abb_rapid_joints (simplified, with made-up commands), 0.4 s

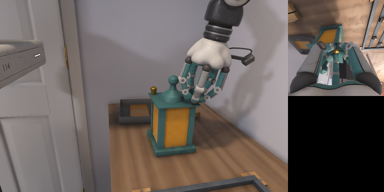R joints 7 38 94 9 57 142, 597 -35 177, -14 15 -98, -90 -44 6, 15, tips 0 -14 146, 14 -3 146, 8 13 147, -10 14 147, -15 -6 148. Torso joints 768. Base. Camera 369 -463 342, 19 92 -34, 98 -19 1
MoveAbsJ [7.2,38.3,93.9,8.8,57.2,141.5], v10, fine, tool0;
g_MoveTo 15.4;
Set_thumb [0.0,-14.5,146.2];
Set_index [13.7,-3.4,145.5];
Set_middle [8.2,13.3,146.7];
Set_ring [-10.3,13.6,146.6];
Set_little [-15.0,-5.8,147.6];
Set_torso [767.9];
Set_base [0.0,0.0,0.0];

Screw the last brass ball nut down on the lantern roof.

MoveAbsJ [7.2,38.6,93.7,8.7,57.5,168.2], v10, fine, tool0;
g_MoveTo 13.5;
Set_thumb [0.0,-15.3,146.0];
Set_index [13.2,-3.6,145.7];
Set_middle [8.1,13.3,146.0];
Set_ring [-10.6,14.1,146.7];
Set_little [-15.7,-6.2,147.5];
